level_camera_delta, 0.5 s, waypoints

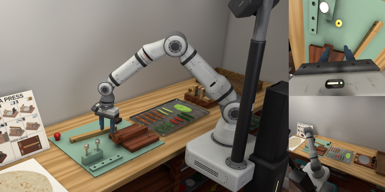R -152 781 1383, 1 100 1, -89 0 45, 46. Base. Camera 890, 2 40 92, 100 -4 0

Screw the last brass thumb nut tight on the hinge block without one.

R454544440499455501500 B500500500
